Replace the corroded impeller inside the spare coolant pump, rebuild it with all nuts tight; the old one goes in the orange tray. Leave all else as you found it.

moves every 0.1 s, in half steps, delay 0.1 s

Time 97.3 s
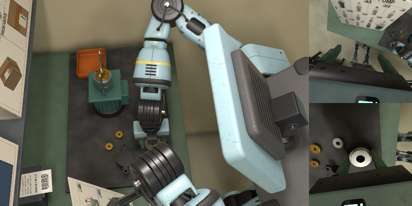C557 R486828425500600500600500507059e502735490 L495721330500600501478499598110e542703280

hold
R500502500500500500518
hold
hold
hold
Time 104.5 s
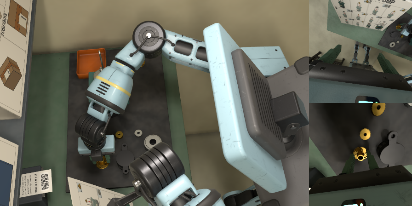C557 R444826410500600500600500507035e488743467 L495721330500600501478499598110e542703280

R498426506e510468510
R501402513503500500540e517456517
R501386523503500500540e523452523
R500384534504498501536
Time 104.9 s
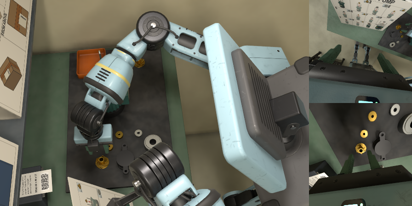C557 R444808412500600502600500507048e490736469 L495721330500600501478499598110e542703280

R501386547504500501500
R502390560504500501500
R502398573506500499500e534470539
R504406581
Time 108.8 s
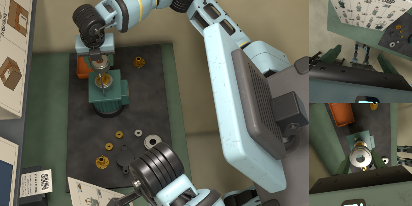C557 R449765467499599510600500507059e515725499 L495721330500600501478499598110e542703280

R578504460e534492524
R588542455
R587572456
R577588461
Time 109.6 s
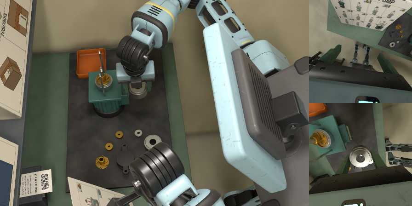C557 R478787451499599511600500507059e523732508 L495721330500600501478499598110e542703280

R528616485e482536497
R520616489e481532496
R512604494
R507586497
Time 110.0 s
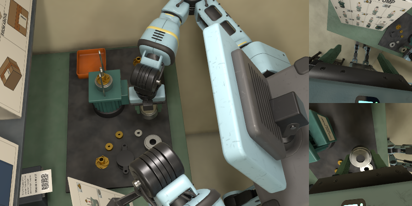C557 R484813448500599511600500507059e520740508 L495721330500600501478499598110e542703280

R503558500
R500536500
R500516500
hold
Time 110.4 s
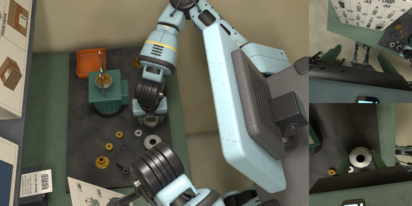C557 R485827448499599511600500507059e516743506 L495721330500600501478499598110e542703280

hold
R500502500500502500518
hold
hold
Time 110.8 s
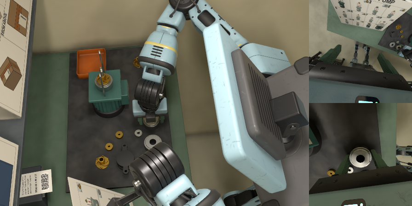C557 R485828448500599511600500507069e516743506 L495721330500600501478499598110e542703280

hold
R500496500
R500478500
R500456500
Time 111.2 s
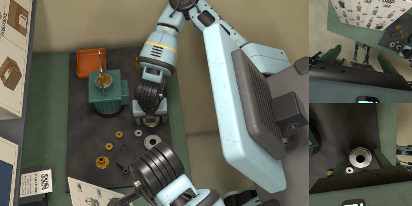C557 R485828448500599511600500506077e516743506 L495721330500600501478499598110e542703280

R497424500
R493398503497500500500e530484516
R487382505496500499500e532484518
R479378509496500499460e523478509
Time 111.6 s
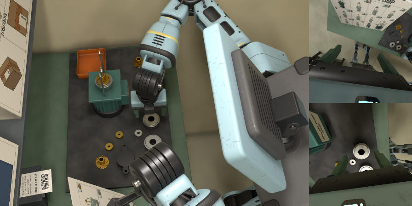C557 R484809448499600509600500506077e522739510 L495721330500600501478499598110e542703280

R467376516496500499460e514472500
R456382520497500498460e506468495
R443390528497500498500
R431398535497500500500
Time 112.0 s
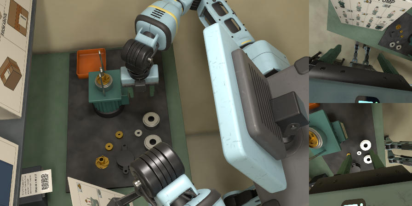C557 R476783452500600505600500506039e524732509 L495721330500600501478499598110e542703280

R418412543497500500500
R410432547496500499500
R404464549
R409498546497500500500
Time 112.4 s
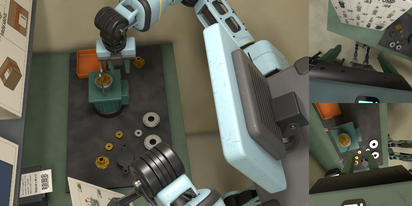C557 R459765461500600502600500506035e519725503 L495721330500600501478499598110e542703280

R434530534
R464548519499500502500
R487536508
hold
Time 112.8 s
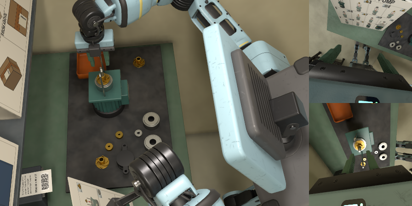C557 R447771467500600500600500506035e516727500 L495721330500600501478499598110e542703280

R500502500
hold
hold
hold
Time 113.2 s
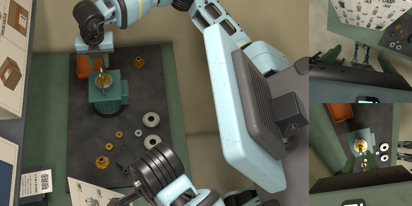C557 R447772468500600500600500506035e516727500 L495721330500600501478499598110e542703280

R501518498
R501536498e497520508
R500552500
R500560500
R500550500
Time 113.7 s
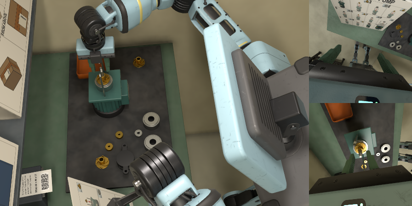C557 R447780467500600501600500506035e515731502 L495721330500600501478499598110e542703280

R500534500
R500516500
R500506500500500500474
R500500500
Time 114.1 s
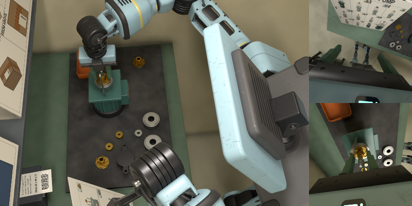C557 R447787467500600501600500507035e515733502 L495721330500600501478499598110e542703280

hold
hold
hold
hold
R500486500
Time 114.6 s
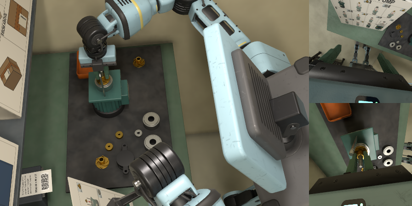C557 R447787467500600501600500507019e515733503 L495721330500600501478499598110e542703280

R500468500
R500440500
R500420500
R506414499
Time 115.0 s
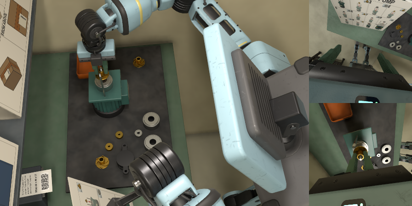C557 R447778467500600500600500507019e515730502 L495721330500600501478499598110e542703280

R516428499e507484497
R540464499e522502518
R566508500e538522539
R585546501e548548554
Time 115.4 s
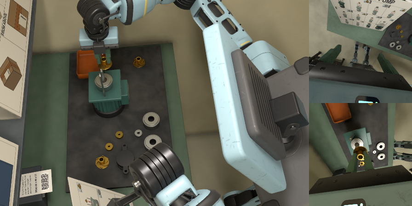C557 R453766467499600501600500506019e518727502 L495721330500600501478499598110e542703280

R592574502e553568557
R586592503e555572551
R579598500e549576542
R572606499
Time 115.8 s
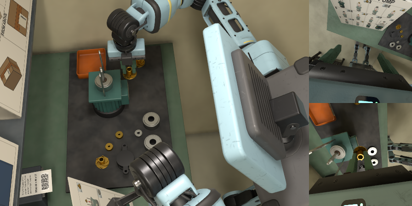C557 R472783467499600501600501507019e529739514 L495721330500600501478499598110e542703280

R563608501
R552614500
R542616500
R527606500
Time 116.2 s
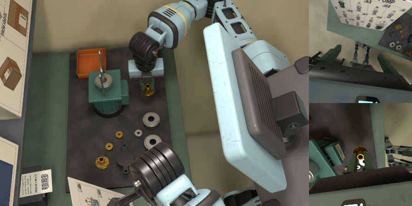C557 R485811467500600501600500507019e541757520 L495721330500600501478499598110e542703280

R513590499
R504564498
R502538501
R500516500
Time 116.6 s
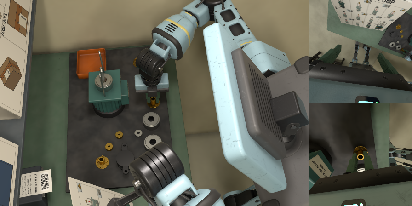C557 R487825467500600501600500507019e541759520 L495721330500600501478499598110e542703280

R500504500
hold
hold
R500500500500500500516
hold
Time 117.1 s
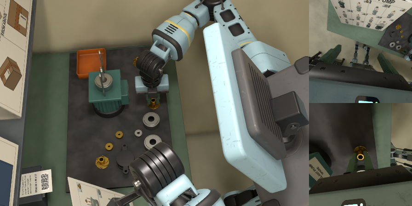C557 R487826467500600500600500507019e541759520 L495721330500600501478499598110e542703280

hold
hold
R500488500
R500466500
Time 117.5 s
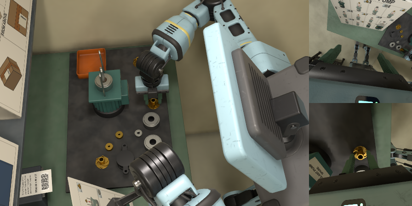C557 R487826467500600501600500507035e541759520 L495721330500600501478499598110e542703280

R497436500
R493406500503500500500
R486386500506500499540
R476376500506500499540
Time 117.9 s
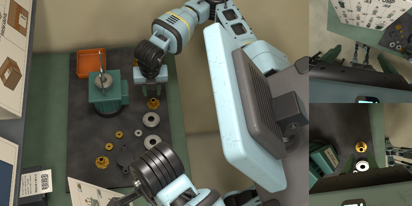C557 R486810467500600502600500507037e542758521 L495721330500600501478499598110e542703280

R463374501506500499532
R447380502506500499500
R428390501507500500500e448416463
R412406499e443420452
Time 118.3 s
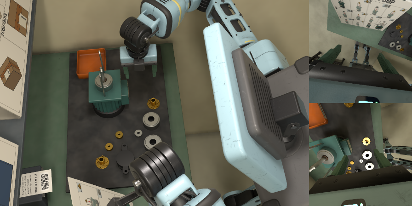C557 R476783468500600506600500507077e534744517 L495721330500600501478499598110e542703280

R398428499504500501500e437428443
R385452499504500501500
R398484499504500501500
R427514500504500501500
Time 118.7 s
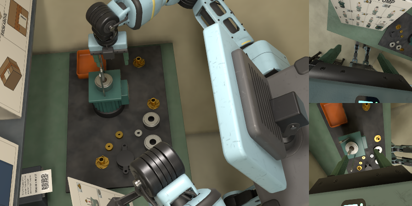C557 R454769467500600509600499506077e520728505 L495721330500600501478499598110e542703280

R459524503503500502500
R485514504
R496504502
hold
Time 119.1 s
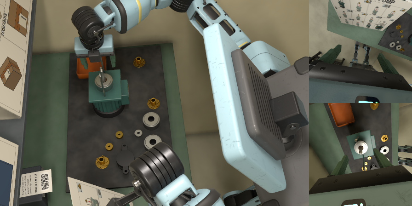C557 R447772468500599510600500506077e514726498 L495721330500600501478499598110e542703280

hold
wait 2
R502526501
R502556501
R502580501
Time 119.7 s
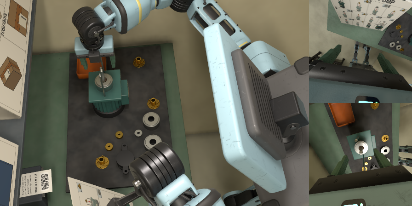C557 R447774468499599510600500506077e514727499 L495721330500600501478499598110e542703280

R502586501
R502574501e494530508
R500550500
R500526500
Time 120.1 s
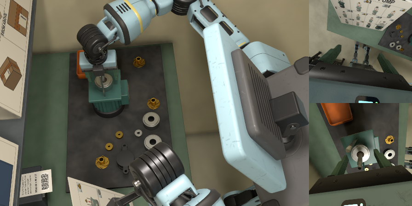C557 R447792468500599511600500506077e513734501 L495721330500600501478499598110e542703280

R500508500500500500473
hold
hold
hold
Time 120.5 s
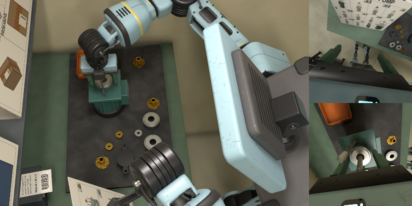C557 R447794468500599510600500506061e513734501 L495721330500600501478499598110e542703280

hold
hold
R500486500
R500468500
R500440500
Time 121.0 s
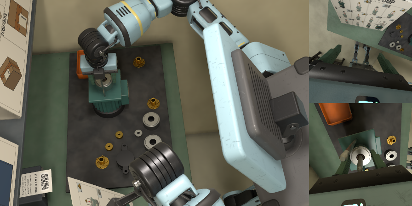C557 R447793468500599510600500506059e513734501 L495721330500600501478499598110e542703280

R498414499
R498392499
R502382494e501462481
R512378479
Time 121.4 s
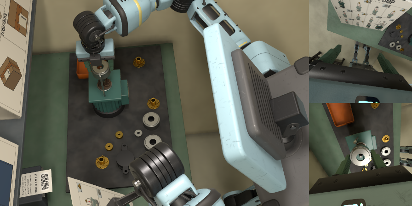C557 R447770467499599510600500506059e514725498 L495721330500600501478499598110e542703280

R526392460
R543416432e512442472
R559444410
R566478400
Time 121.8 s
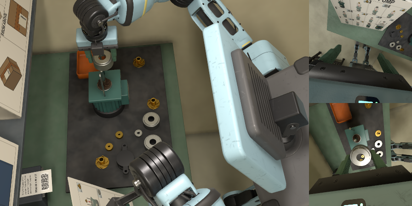C557 R454752457499599510600500506059e515717494 L495721330500600501478499598110e542703280

R567504398
R566524400
R566542400
R563558405e477498474
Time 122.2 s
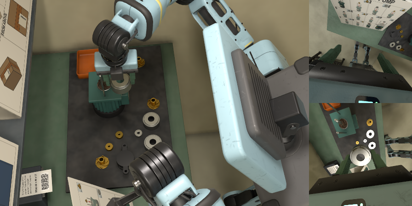C557 R468754435499599511600500506059e517710489 L495721330500600501478499598110e542703280

R558570411e469508471
R553582422e468506465
R548592429e466506458
R544602435e461512455
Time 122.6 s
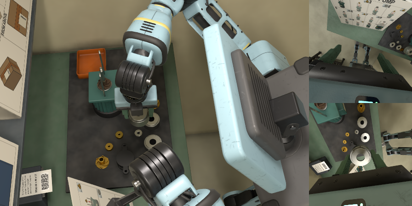C557 R480770416499599511600500506059e511709482 L495721330500600501478499598110e542703280

R537610445e446540459
R531614456e436570469
R525620464e435588471
R520626472e441598476
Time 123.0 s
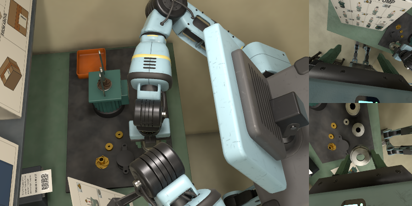C557 R487793405499599511600500506059e500717473 L495721330500600501478499598110e542703280

R514624480e452598478
R508610489e465590487
R505592496e478568487
R503566500
